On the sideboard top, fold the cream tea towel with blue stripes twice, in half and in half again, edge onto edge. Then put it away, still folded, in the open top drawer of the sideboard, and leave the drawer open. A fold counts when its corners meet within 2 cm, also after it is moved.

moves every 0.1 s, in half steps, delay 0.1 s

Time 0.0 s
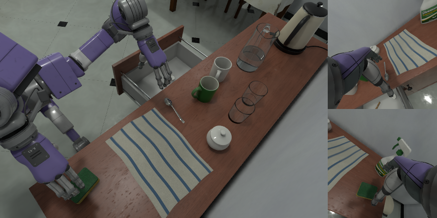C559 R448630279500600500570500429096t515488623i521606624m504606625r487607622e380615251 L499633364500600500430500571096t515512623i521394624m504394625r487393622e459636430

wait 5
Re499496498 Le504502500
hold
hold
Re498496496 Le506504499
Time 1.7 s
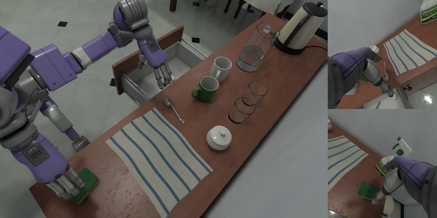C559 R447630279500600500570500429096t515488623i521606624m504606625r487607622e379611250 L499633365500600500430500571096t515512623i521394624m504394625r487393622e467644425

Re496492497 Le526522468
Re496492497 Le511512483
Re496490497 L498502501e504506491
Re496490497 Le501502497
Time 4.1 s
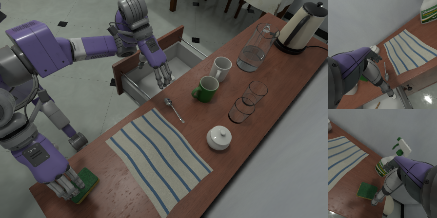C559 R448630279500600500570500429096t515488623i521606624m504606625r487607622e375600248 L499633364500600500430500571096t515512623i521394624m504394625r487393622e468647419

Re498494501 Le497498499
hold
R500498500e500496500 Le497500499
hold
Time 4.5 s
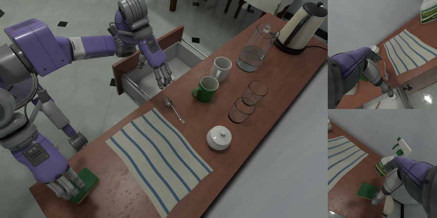C559 R448630279500600500570500429096t515488623i521606624m504606625r487607622e375599248 L499633364500600500430500571096t515512623i521394624m504394625r487393622e467647419

hold
L500500500
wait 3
Li499500500m500504500
Li498500500m500524497r500516501
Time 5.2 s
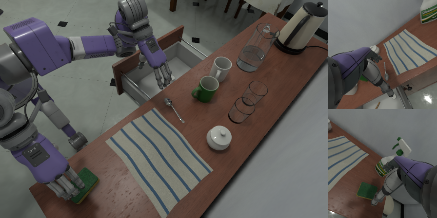C559 R448630279500600500570500429096t515488623i521606624m504606625r487607622e375599248 L499633364500600500430500571096t515512623i521394624m504394625r487393622e467647419

Li496500500m501551480r500543492
Li495500500m502555456r502562465
Lm502535456r503549448
Lm501513472r503523457
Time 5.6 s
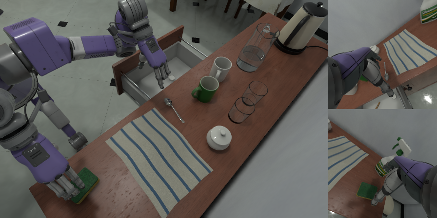C559 R448630279500600500570500429096t515488623i521606624m504606625r487607622e375599248 L499633364500600500430500571073t515512623i516395624m506454586r489456590e467647419

hold
Lm500501495r500501493
Lr500500496
Ri499500500m500496500
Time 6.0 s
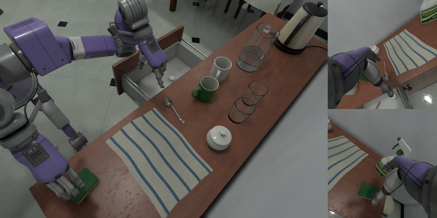C559 R448630279500600500570500429096t515488623i521606624m504606625r487607622e375599248 L499633364500600500430500571071t515512623i515396624m506456576r490461569e467647419

Ri497500500m500476497r500484501 Lr500499498
Ri496500500m501449480r500456492
Ri495500500m502445456r502438465
Rm502465456r503451448
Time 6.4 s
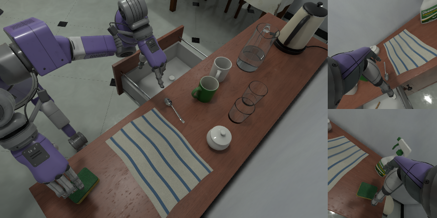C559 R448630279500600500570500429083t515488623i518605624m505567615r487575619e375599248 L499633364500600500430500571071t515512623i515396624m506456574r490460566e467647419

Rm501487472r503477457
Rr501496479
Rm500499495r500499493
Rr500501496
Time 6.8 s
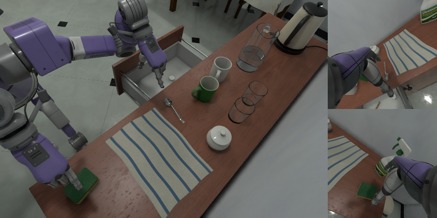C559 R448630279500600500570500429072t515488623i515605624m506544578r490539570e375599248 L499633364500600500430500571071t515512623i515396624m506456574r490460566e467647419

Rr500501497
Rr500501498
hold
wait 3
R526514506t500503501i500492502 L515512474t500497501i500503501e496484514
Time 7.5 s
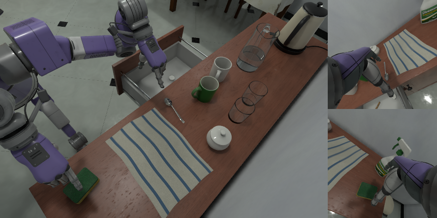C559 R448630279500600500570500429072t515488623i515605624m506544574r490540566e375599248 L499633364500600500430500571071t515512623i515396624m506456574r490460566e467647419

R552528513502502499500t500508502i500486502 L531526447498502501500t500492501i500508501e491462530
R572542520502504499500t500511501i500484501 L542536427499504503500t500489501i500512501e498442526
R579546521501504497500t500511501i500488500 L548540420498504501500t500488501i500510500e508448507
R581548520t500510500i500490500 L550542416497502499500t500488500e522478474
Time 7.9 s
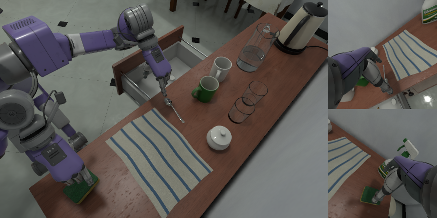C559 R459636282500600501569501428055t515497625i515590626m506544574r490540566e385602254 L505638353499600501431499572056t515503624i515408627m506456574r490460566e467636423

R581550520501504497500t500510500i500495500 L550544416496502500500t500488500i500506499e533524439
R579554521t500510500i500496500 L547548414496504500500t500497500i500502500
R579558521501502497500t500504500i500494500e552522554 L547552414t501482499i501520499m500500498r500500498
R578560519501502497500t501518499i502478497m500500497r500500498 L544556417498504501500t500497500i500503500m500501500r499500500
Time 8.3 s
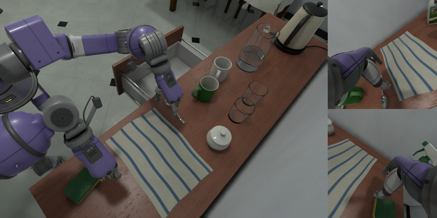C559 R476647287501600502567501426039t515509625i515583625m506544574r490540566e396608265 L515648336498600499433499574043t515492625i515413626m506456574r490460566e474643408

R573560517500504496500t500501500i500501500m500499500r499500500 L541556424t499500500r500500501
R561556517t499500499m500500501r500500501 L535554434497502499500t499504500i499495500m500500501r500500501
R548546513t499494500r500500501 L528544446t500502500i500499500
R526524506501500497500 L516522471
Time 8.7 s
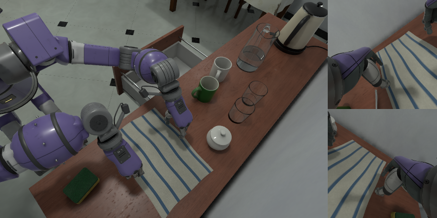C559 R490659290502600502566500425034t515513624i515580626m506543574r490540566e404614276 L523659322497600498434499575037t515488625i515418626m506457574r490460566e476649395

R511510503 L505508488
hold
L498500501
hold
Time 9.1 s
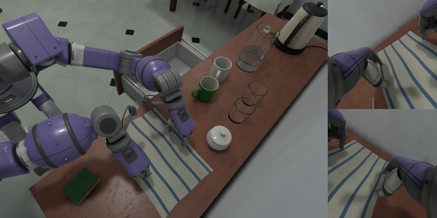C559 R492661291503600502566500425037t515511625i515582626m506544575r490540566e405615277 L525661319498600498434500575036t515488625i516418626m506456574r490460566e476649394

hold
R505520504 L505522504
R508540507 L509542509
R508546507 L508546507
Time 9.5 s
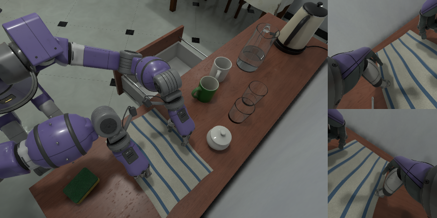C559 R493665292503600502566500425037t515511625i515582626m506544575r490540566e406617278 L525666320498600498434500575036t515488625i516418626m506456574r490460566e475651396

R504536503 L504534503
R499528498 L499528498
R500522500 L500522500
R500512500
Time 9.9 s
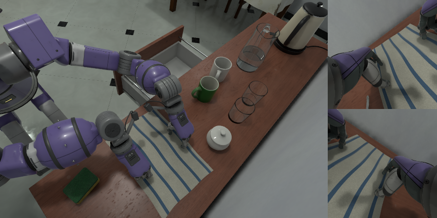C559 R494672292503600502566500425037t515511625i515582626m506544575r490540566e406620278 L526672320498600497434500575037t515489625i516418626m506456574r490460566e474653397

L500504500
Li499499500
Lt499500500
Rt500503500i500498500 Lt499497500i499502500
R500504500t500506500i500495500 L500504500t500495500i500504500
R502506499 L500508500i500505500
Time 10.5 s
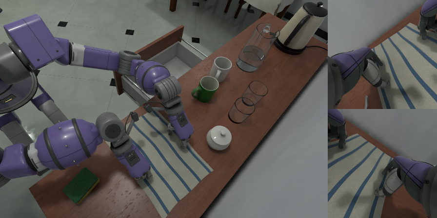C559 R493672292503600502566500425034t515513625i515581626m506544575r490540566e406621278 L526672320498600497434500575035t515487625i515419626m506456574r490460566e474653397

Ri500495500 Li500505500
R502506499t500504500i500495500 Lt500496500i500505500
Rt500504500i500495500 Lt500496500i500506500
Rt500505500i499495500 Lt500495500i500506500
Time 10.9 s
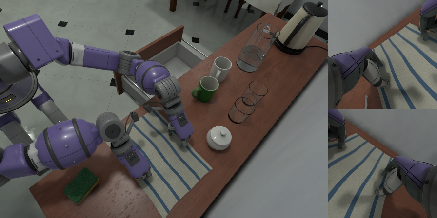C559 R493672292503600503566500425029t515515625i515575626m506544575r490540566e406621278 L526672320498600497434501575031t515486625i515423626m506456574r490460566e474653397

Ri499495500 Li500506500
Rt500506500i500494500 Lt500495500i500507500
Ri500494500 Lt500495500i500507500
Rt500506500i500493500 Lt500495500i500508500
